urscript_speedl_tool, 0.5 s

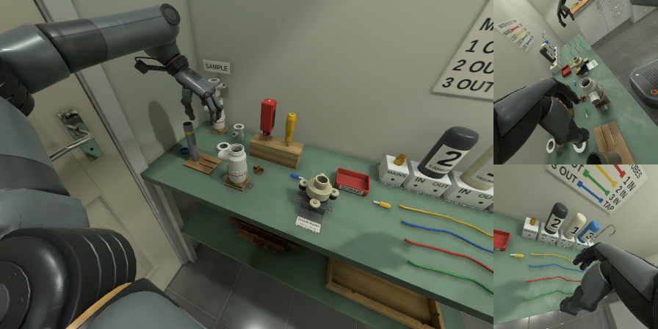R 442 251 162, -1 100 0, 85 0 52, 74, tips 17 1 123, 28 92 125, 6 92 124, -13 40 67. L -136 277 533, -1 100 1, -96 -2 26, 54, tips 17 -12 124, 27 -82 125, 6 -82 125, -13 -40 67. Base. Camera 483, 0 66 75, 100 0 0

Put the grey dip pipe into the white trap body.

speedl(in_tool([0.000, 0.000, 0.000, 0.00, 0.00, 0.00]), a=5) # right
rq_move(59) # right
set_thumb([0.000, 0.000, 0.000]) # right
set_index([0.000, 0.000, 0.000]) # right
set_middle([0.000, 0.000, 0.000]) # right
set_ring([0.000, 0.000, 0.000]) # right
speedl(in_tool([-0.040, 0.097, -0.010, -0.02, 0.01, -1.26]), a=5) # left
rq_move(113) # left
set_thumb([0.000, 0.000, 0.000]) # left
set_index([0.000, 0.000, 0.000]) # left
set_middle([0.000, 0.000, 0.000]) # left
set_ring([0.000, 0.000, 0.000]) # left
set_base([0.000, 0.000, 0.000])
